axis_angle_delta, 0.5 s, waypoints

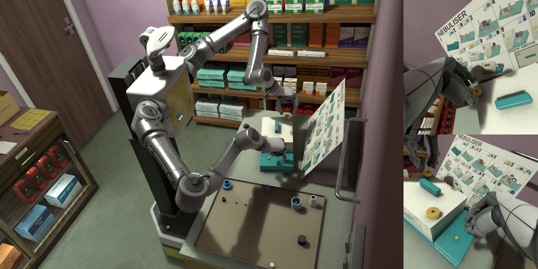R 564 -30 95, -7 29 -95, 90 43 7, 5, tips 17 40 135, 26 61 135, 7 61 136, -11 43 72. L 565 199 152, 0 0 -100, -92 -40 1, 31, tips 15 -27 134, 25 -74 136, 6 -74 135, -11 -44 71. Base. Camera 832 -1061 1168, -39 65 -65, 91 37 -18

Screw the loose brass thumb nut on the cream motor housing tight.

right position: 0.1 0.2 -2.0; rotation: -0.28 -0.81 -0.52 0.7; gripper: 0.5; thumb: 0.0 0.0 0.0; middle: 0.0 0.0 0.0; ring: 0.0 0.0 0.0
left position: 0.0 -0.1 -2.2; rotation: -0.19 -0.26 -0.95 0.1; gripper: 3.1; thumb: 0.0 0.0 0.0; middle: 0.0 0.0 0.0; ring: 0.0 0.0 0.0
base: 0.0 0.0 0.0
